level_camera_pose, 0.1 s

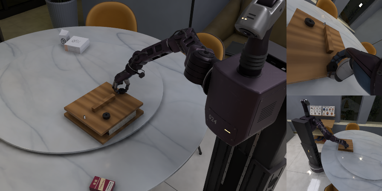R -92 933 1177, 0 100 0, -98 0 -19, 26, tips 12 20 104, 21 58 105, 6 59 104, -8 34 51, -17 33 46. Base. Camera 1020, 1 63 77, 100 -2 0
R477733544500600500402500481026t500500500i500500500m500500500r500500500l500500500 B500500500

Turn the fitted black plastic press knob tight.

R477733545500600499401500513011t505538482i497481493m499481492r500500498l500500498
